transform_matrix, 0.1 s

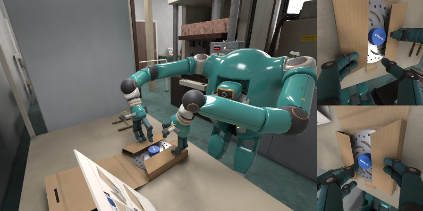R 583 -146 67, 4 45 -89, -8 -89 -45, 57, tips 0 -35 146, 12 39 147, -12 39 146. L 531 -54 67, -4 -46 -89, -9 -88 46, 53, tips 0 35 145, 12 -34 146, -12 -36 146. Base. Camera 932 314 447, -63 -68 -37, -72 69 -3
right matrix: 0.996 -0.077 0.041 0.583 -0.087 -0.888 0.452 -0.146 0.002 -0.454 -0.891 0.067; gripper: 0.057; thumb: 0.000 -0.035 0.146; index: 0.012 0.039 0.147; middle: -0.012 0.039 0.146
left matrix: 0.996 -0.086 -0.038 0.531 -0.094 -0.881 -0.463 -0.054 0.006 0.465 -0.885 0.067; gripper: 0.053; thumb: 0.000 0.035 0.145; index: 0.012 -0.034 0.146; middle: -0.012 -0.036 0.146
base: 0.000 0.000 0.000

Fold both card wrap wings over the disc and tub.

right matrix: 0.996 -0.077 0.043 0.585 -0.088 -0.885 0.457 -0.138 0.003 -0.459 -0.888 0.056; gripper: 0.053; index: 0.012 0.036 0.147; middle: -0.012 0.033 0.147
left matrix: 0.996 -0.084 -0.037 0.530 -0.092 -0.880 -0.467 -0.062 0.007 0.468 -0.884 0.057; gripper: 0.052; thumb: 0.000 0.035 0.146; index: 0.012 -0.034 0.147; middle: -0.012 -0.033 0.147
